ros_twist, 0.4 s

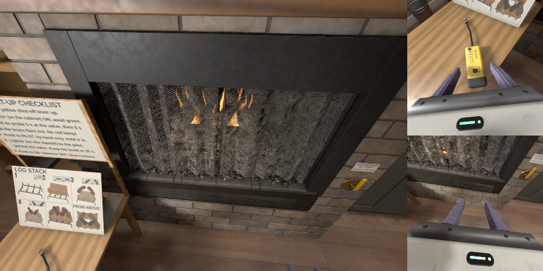R 327 -250 759, 79 0 -62, 0 -100 0, 60. L 189 519 513, 48 47 -74, 70 -71 0, 92. Base. Head 6 40. Camera 155 8 1366, 76 7 -64, 10 -100 0

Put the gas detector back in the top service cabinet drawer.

right_twist: {linear: {x: 0.000, y: 0.000, z: 0.000}, angular: {x: 0.00, y: 0.00, z: 0.00}}
right_gripper: {position: 0.060}
left_twist: {linear: {x: 0.014, y: 0.020, z: -0.064}, angular: {x: 0.00, y: 0.00, z: 0.00}}
left_gripper: {position: 0.092}
cmd_vel: {linear: {x: 0.000, y: 0.000}, angular: {z: 0.000}}
head: {pan: 0.00, tilt: 0.00}
